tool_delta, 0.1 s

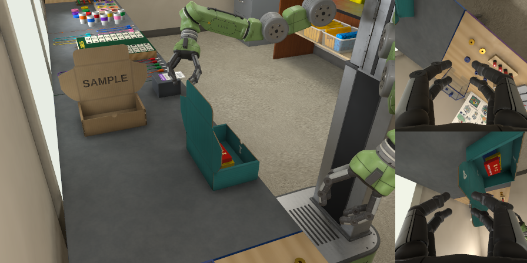R -51 523 1129, -13 71 -69, 98 1 -18, 39, tips 18 -28 147, 18 27 147, -18 28 146, -18 -27 147. L 300 550 551, -46 89 4, 71 40 -58, 37, tips 18 27 147, 18 -26 146, -18 -26 146, -18 26 146. Base. Camera 1534, 0 55 84, 100 0 0

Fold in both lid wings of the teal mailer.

R525491522479500478501t500500500i500501500m500500500r500500500 L511462521513502530503t500501500i500497501m500498501r500502501 B500500500
